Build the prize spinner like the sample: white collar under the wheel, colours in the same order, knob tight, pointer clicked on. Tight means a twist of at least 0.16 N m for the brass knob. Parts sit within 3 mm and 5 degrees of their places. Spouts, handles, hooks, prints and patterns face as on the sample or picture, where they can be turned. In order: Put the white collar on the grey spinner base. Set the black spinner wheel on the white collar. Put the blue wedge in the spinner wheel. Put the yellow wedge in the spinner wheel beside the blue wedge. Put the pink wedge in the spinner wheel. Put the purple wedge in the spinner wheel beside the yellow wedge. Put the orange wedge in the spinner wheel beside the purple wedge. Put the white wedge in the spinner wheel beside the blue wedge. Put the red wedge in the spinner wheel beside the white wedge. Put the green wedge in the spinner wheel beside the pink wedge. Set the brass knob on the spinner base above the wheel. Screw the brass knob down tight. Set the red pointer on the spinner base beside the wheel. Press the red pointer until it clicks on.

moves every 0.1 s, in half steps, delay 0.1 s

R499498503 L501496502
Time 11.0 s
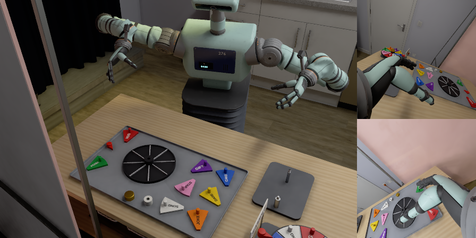C537 R447651525549541423414534463081t513490603i518589604m503590605e412641632 L583659492410543507504494600081t513510603i518411604m503411605e666682556

R500504500e498510494 L500504500e508490504
R499520498e493538486 L500520500e516484513
R499538498502500499500e488568479 L499538498502500499500e516494513
R499550498e487580477 L499550498e512508511
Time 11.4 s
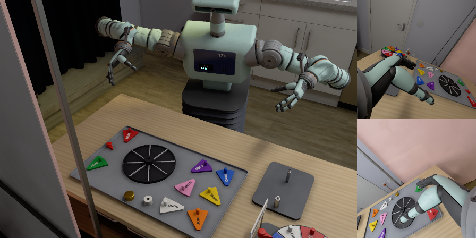C537 R446654525549542424413534463081t513490603i518589604m503590605e412645631 L583662492410543507504493600081t513510603i518411604m503411605e668680558

R499548498e488580479 L499548498e508520509
R501534502e491568480 L499534503e504526502
R503528505e492562481 L501528504e502528499
R502524506e494558480 L501524504e503526498
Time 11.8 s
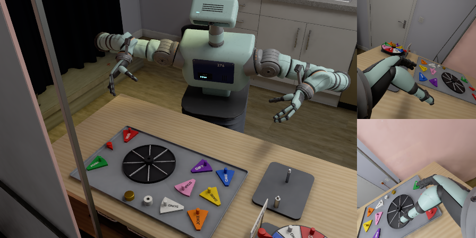C537 R446665524549542424414535463081t513490603i518589604m503590605e409662627 L583673491410543507504493600081t513510603i518411604m503411605e670684560

R501524504e493564478 L501524504e502532496
R502518506498500501500e492564471 L502518506498500501500e501536494
R502500506e494540480 L502502506e502516499
R502492506 L500492507
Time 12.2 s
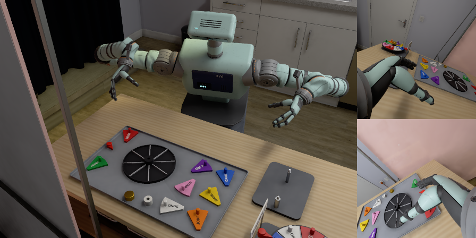C537 R446670525549542423413534463081t513490603i518589604m503590605e407678621 L583678492410543506504493600081t513510603i518411604m503411605e671692559

hold
L502498506
hold
R499500498
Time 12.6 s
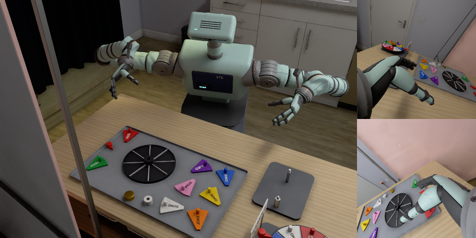C537 R447669526549541423413534463081t513490603i518589604m503590605e407678621 L583677493410543506504494600081t513510603i518411604m503411605e671691560

B499499495
L501498502 B498498485
B497497474
B495496464
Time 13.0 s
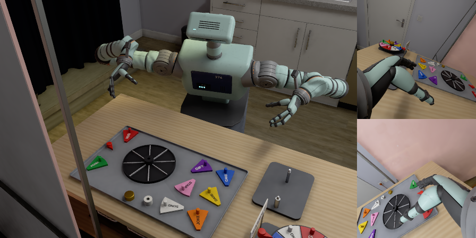C537 R444669529546542422412534466081t513490603i518589604m503590605e407678624 L579677492410543509507494600081t513510603i518411604m503411605e669691558

B494495455
B493494447
B491493439
B490492433
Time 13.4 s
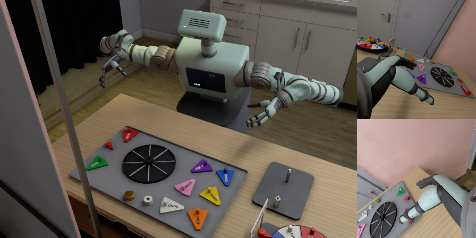C537 R430669549535542416408534479081t513490603i518589604m503590605e408678646 L558677492412543522522493597081t513510603i518411604m503411605e659691545

B490491428
B489491425
B489491422
B489491422
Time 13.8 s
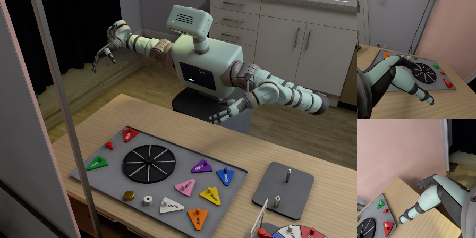C537 R413669587512542410406534503081t513490603i518589604m503590605e418678690 L523677500421543544546494589081t513510603i518411604m503411605e631691524

B489491423
B489491425
B490492429
B491493434
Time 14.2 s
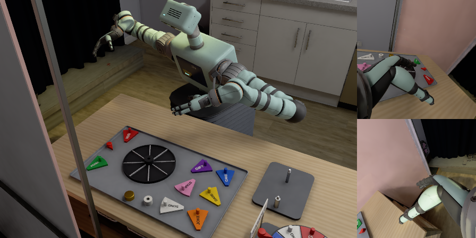C537 R407669625491542409409534524081t513490603i518589604m503590605e435678724 L494677514433543561565494576081t513510603i518411604m503411605e605691513

B491493440
B492494448
B494495457
B496496467
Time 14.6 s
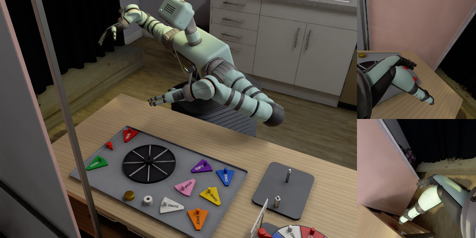C537 R408669649478541412414534537081t513490603i518589604m503590605e449678741 L478677527443543570575494566081t513510603i518411604m503411605e589691510

B497497477
B498498487
hold
hold
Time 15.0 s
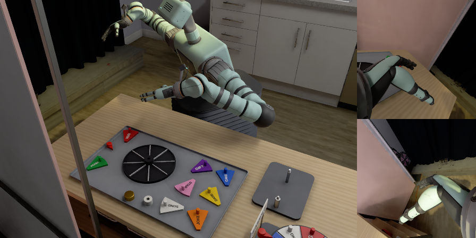C537 R410669659473542413416534543081t513490603i518589604m503590605e457678750 L472677533447543573579494561081t513510603i518411604m503411605e580691509

hold
hold
hold
hold
hold
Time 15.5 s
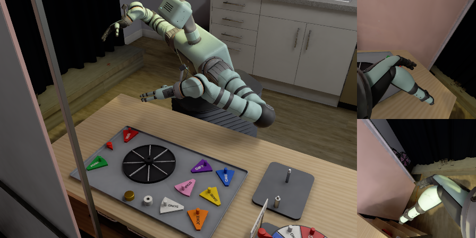C537 R410669658473542413416534543081t513490603i518589604m503590605e457678750 L472677533447543573579494561081t513510603i518411604m503411605e580691509

Li499500500m500510501
Li497500500m500536490
Li496500500m501550470
Li496500500m502540461
Lm502520469
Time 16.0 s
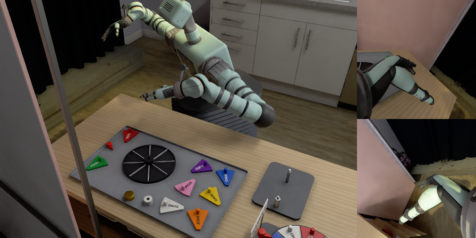C537 R410669658473542413416534543081t513490603i518589604m503590605e457678750 L472677533447543573579494561070t513510603i515411604m504443597e580691509

hold
Lm500502494
Lm500501495
L501496497
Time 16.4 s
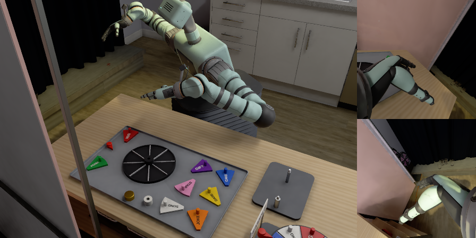C537 R410669658473542413416534543081t513490603i518589604m503590605e457678750 L472677533447543573579494561060t513511603i513412604m505463565e580691509

L492496471498492501500m500500498
L480496421499478503500e489502495
L472500367498464504500e483510492
L473512315496452501500e476510490
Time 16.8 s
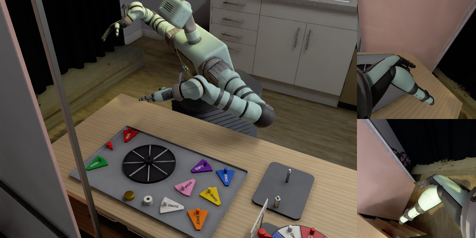C537 R410669658473542413416534543081t513490603i518589604m503590605e457677750 L468677520439542567572495569060t513511603i513412604m505464563e578692508

L485528275493442497500e469508487
L505548259492436491500e469506487
L531564261491432487500e470508489
L554572281489434481500e472506490
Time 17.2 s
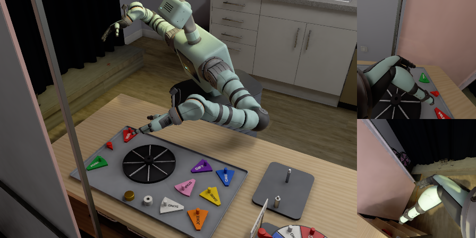C537 R409669658473542413416534543081t513490603i518589604m503590605e457678750 L466685471419548535537496593060t513511603i513412604m505464563e572694505

L566572317490442478500e472504490
L566560363493454478500e478500493
L553542411494468485500e484500494
L528518456496482491500e491500497
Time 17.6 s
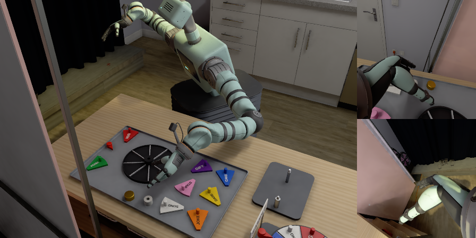C537 R410669658473542413416534543081t513490603i518589604m503590605e457678750 L478700433420560502501499600060t513511603i513412604m505464563e567695504

L511504488
hold
hold
hold
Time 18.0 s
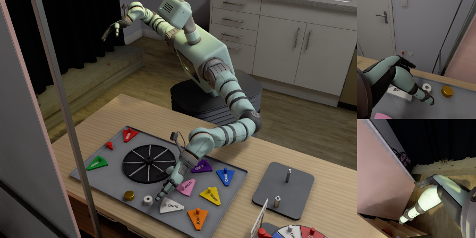C537 R410669658473542413416534543081t513490603i518589604m503590605e457678750 L481702430422563497496500600060t513511603i513412604m505464563e567695504

hold
hold
L502494503
L503492505
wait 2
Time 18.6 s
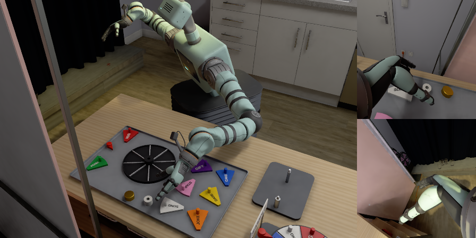C537 R410669658473542413416534543081t513490603i518589604m503590605e457678750 L481702430422563497496500600060t513511603i513412604m505464563e567695504

hold
L497502502500498500500t500496501i500504501
L495508503499494498500t500490501i500510501
L495510503501494497500t500489501i500512501
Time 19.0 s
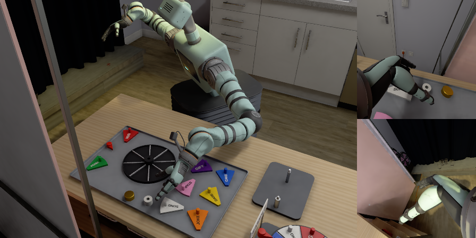C537 R410669658473542413416534543081t513490603i518589604m503590605e457678750 L480703430423563495494500600054t513507604i513417606m505464563e567695504

L495510503501494497500t500487500i500509499
L493514505501490497500t500488500i500508499
L492516506502488496500i500504500
L492518506501488494500t500494500i500506500m500500499
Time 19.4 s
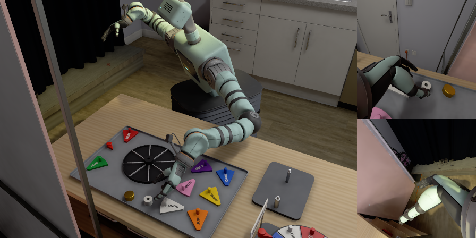C537 R410669658473542413416534543081t513490603i518589604m503590605e457678750 L478707430425565491487499599034t513493604i513429605m505464563e566695503

L492518506501486494500t500499500i500502500m500499500
L491516504499486496500m500499500
L489516502499488496500t500495500i500505500m500500499
L489514502502490496500t500499500i500502500m500501500
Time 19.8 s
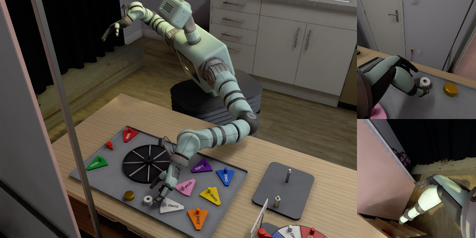C537 R410669658473542413416534543081t513490603i518589604m503590605e457678750 L476712431429568483477500597031t513491605i513431605m505463562e563696503

L491512501501492497500t500498500i500503500
L493512500501492497500t500493499i500507499m500500499
L493510500501492497500t500499500i499500500m500500501
L494506502
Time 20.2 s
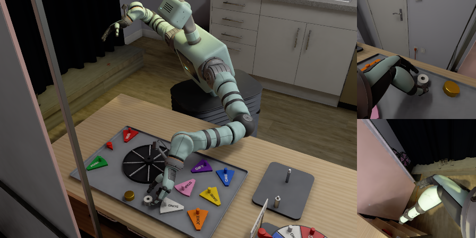C537 R410669658473542413416534543081t513490603i518589604m503590605e457678750 L474715430431570480472500596023t513486604i513437605m505464562e560697502

L496504501t500499500i500501500m500500501
L496504501t500496500i500505500
L496504501
Lt500496500i500504500
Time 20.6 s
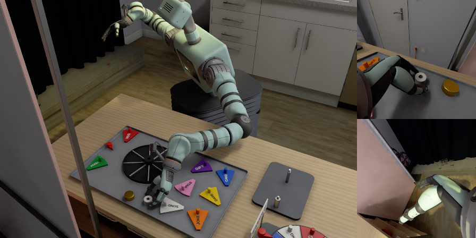C537 R410669658473542413416534543081t513490603i518589604m503590605e457678750 L472717430432570479471500596021t513484604i513438605m505464563e558698502

Lt500496500i500505500
Lt500496500
Lt500496500i500505500
Lt500496500i500505500
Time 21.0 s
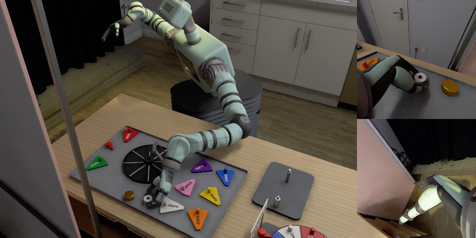C537 R410669658473542413416534543081t513490603i518589604m503590605e457678750 L472717430432570479471500596014t513480604i513443605m505464563e558699502

Lt500499500i500502500
Lt500495499i501506499m500500499
L502494503t501490498i502510497m500500497
L504478502t501488497i502512496
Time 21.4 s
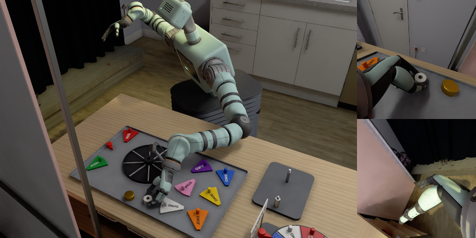C537 R410669658473542413416534543081t513490603i518589604m503590605e457678750 L472717430432570479471500596013t513480605i513444606m505464562e558699502

L507458503t501486497i502513496m500500497
L522444504m500500497
L544442508i501512497
L571452515m500500497
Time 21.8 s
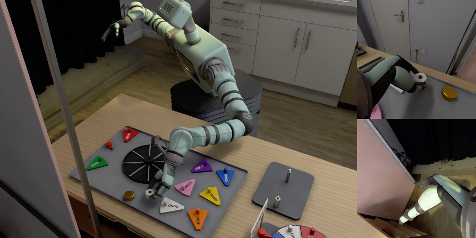C537 R409669658473542413416534543081t513490603i518589604m503590605e457678750 L477707431432570479470500596012t513478605i513445605m505463558e562693502

L589468517
L599480517
L603486517t501488497i502513496m500500498
L606488517
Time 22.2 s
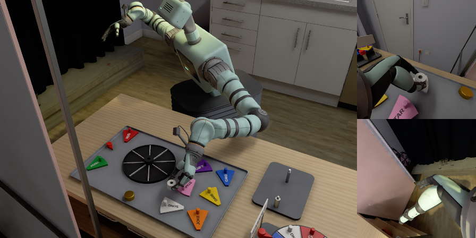C537 R410669658473542413416534543081t513490603i518589604m503590605e457678750 L498702434431570479471500596011t513478605i513445606m505463556e578697508

L604488518
L604488518m500499498
L603488517
L605490516
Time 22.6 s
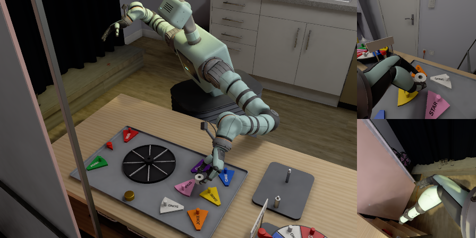C537 R410669658473542413416534543081t513490603i518589604m503590605e457678750 L518700437431570479471500596012t513478605i513445605m505463554e587702515

L603490517
L604488518
L604488518
L603490517
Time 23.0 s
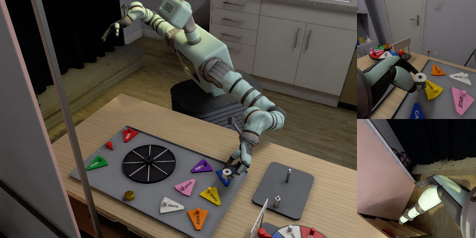C537 R410669658473542413416534543081t513490603i518589604m503590605e457678750 L543697441431570479471500596012t513478605i513445605m505462553e599706527

L603490517
L603490517
L603490517
L601490516e518500526
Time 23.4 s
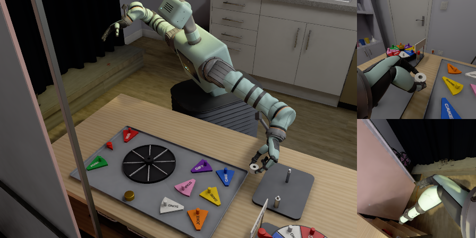C537 R410669658473542413416534543081t513490603i518589604m503590605e457678750 L566696444431570479471500596012t513478605i513445605m505462553e606706536

L596490517e513502523
L585492515
L574496513
L560500510
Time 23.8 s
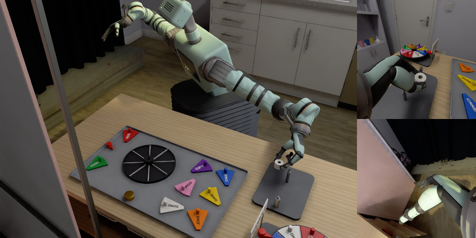C537 R410669658473542413416534543081t513490603i518589604m503590605e457677750 L585695447431570479471500596012t513478605i513445605m505462553e609706540

L547502509499500498500
L529506507
L514508503
L506506501
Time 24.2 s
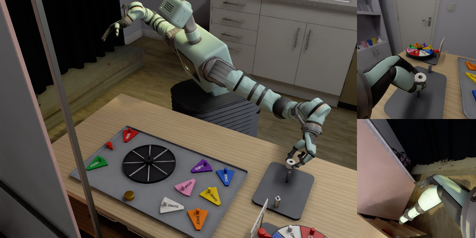C537 R410669658473542413416534543081t513490603i518589604m503590605e457677750 L591696448432570479471500596012t513478605i513445605m505462553e610706542

hold
hold
hold
L501504502
L501512502501500502500
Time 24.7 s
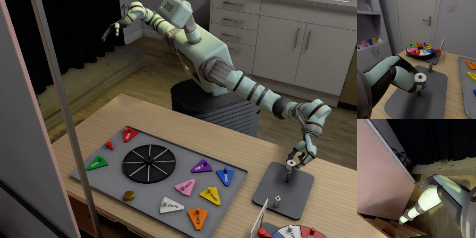C537 R410669658473542413416534543081t513490603i518589604m503590605e457677750 L592697448432570479471500596012t513478605i513445605m505462553e610707542

L501512502
L501508502
L501508502
L501512502
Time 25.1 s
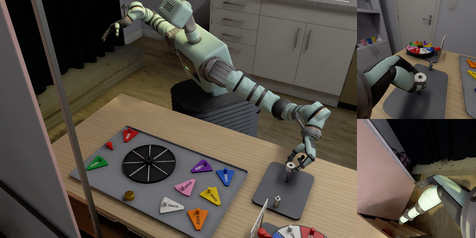C537 R410669658473542413416534543081t513490603i518589604m503590605e457677750 L592700448431570479471500596012t513478605i513445605m505462553e609708542

L502520503
L502530503e489526502
L501536502
L500538500
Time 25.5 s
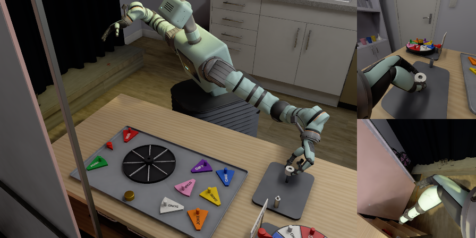C537 R410669658473542413416534543081t513490603i518589604m503590605e457678750 L592706448431570479471500596012t513478605i513445605m505462553e607713544

L501534502
L501528502t501491498i501510498
L501518502t500497499i500503499
L501510502t500501500i500499500
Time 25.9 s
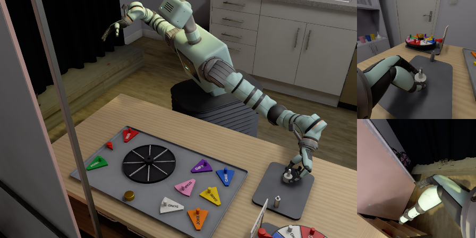C537 R410669658473542413416534543081t513490603i518589604m503590605e457678750 L592714448431570479471500596012t513478605i512444606m505462553e606717545

Lt500501500i500499500
Lt500502500i500498500
Lt500502500i500498500
Lt500506500i500494500m500500501
Lt500508500i500491500m500501505
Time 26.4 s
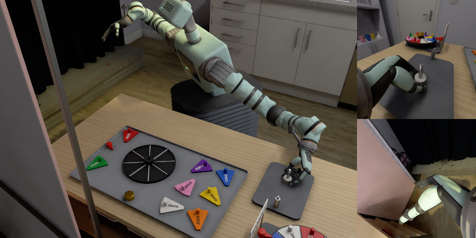C537 R410669658473542413416534543081t513490603i518589604m503590605e457678750 L592715448431570479471500596016t513481605i512442606m505462553e606718545

Lm500500505
Lt500504500m500500505
Lt500501500m500500505
L504490502
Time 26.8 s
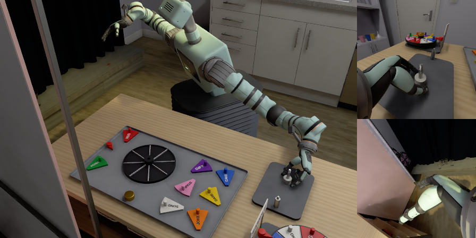C537 R410669658473542413416534543081t513490603i518589604m503590605e457678750 L592715448431570479471500596027t513488605i512433606m505463558e606718545

L507472503
L503452505501500497500t500503500i500497500
L491434508502500496500m500500501e516462492
L470430513503504491500t500503500e515458490
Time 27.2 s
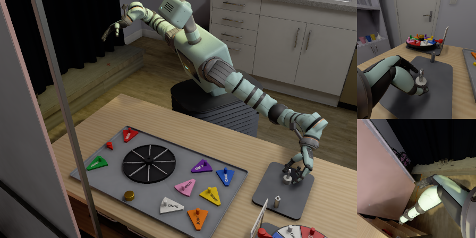C537 R410669658473542413416534543081t513490603i518589604m503590605e457678750 L592710449432570480471500596028t513488605i512433606m505463562e607714544

L436446520505508482500
L408466522506510477500
L399484523506510474500
L395492523506510477500e501464480
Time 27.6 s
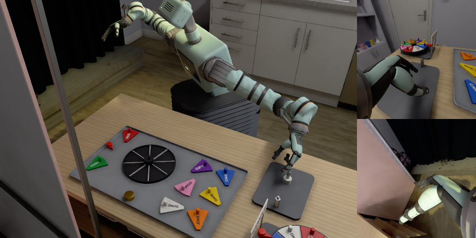C537 R410669658473542413416534543081t513490603i518589604m503590605e457677750 L577699453443581486476500597031t513491605i512430606m505463562e611702542

L395496523505512482500e495468472
L397500522504512485500e490470468
L398502524502512489500e486470466
L398502524500512493500e484474465
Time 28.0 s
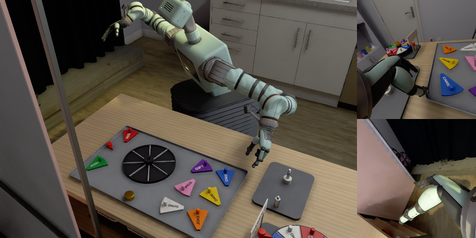C537 R410669658473542413416534543081t513490603i518589604m503590605e457677750 L554699458454589493484500599032t513491605i512430606m505463562e609695536

L398502524501512497500e479478461
L399504523501512502500e472482459
L399504523501510504500e469486458
L400506524500510507500
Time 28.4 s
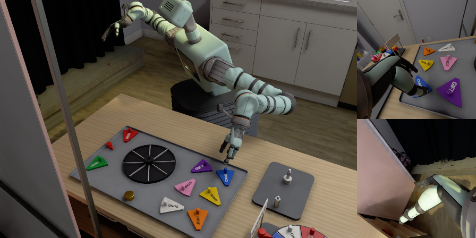C537 R410669658473542413416534543081t513490603i518589604m503590605e457678750 L531701463456590497492500600032t513491605i512430606m505463562e603691527

L400504524499512513500
L402506523500512517500
L402506523500510522500
L404506522501510526500
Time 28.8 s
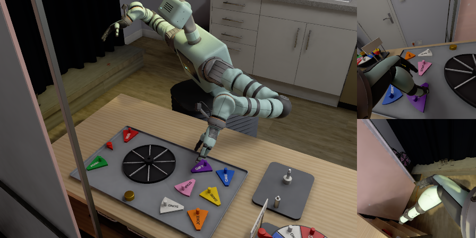C537 R410669658473542413416534543081t513490603i518589604m503590605e457678750 L508703468447585501500499600032t513491605i512430606m505463562e596690519

L405506521500512529500
L410508520500510529500
L420510518501506523500
L434512516501504516500
